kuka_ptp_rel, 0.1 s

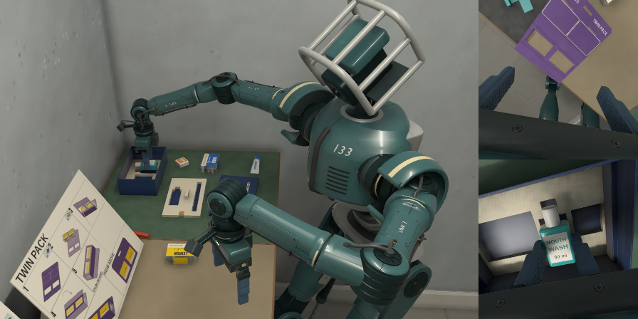R joints 77 73 -96 50 -81 74 5, 408 -659 47, -1 -1 -100, -49 -87 1, 35. L joints 100 41 -84 97 -81 101 -122, 467 178 257, 0 0 -100, 0 -100 0, 110. Torso joints 387. Base. Camera 783 916 1061, -35 -77 -54, -90 43 -2

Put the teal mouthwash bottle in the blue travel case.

R: PTP_REL {A1 -0.32, A2 -0.45, A3 0.01, A4 -0.71, A5 0.24, A6 -0.20, A7 -0.30}
R: GRIP(0.0)
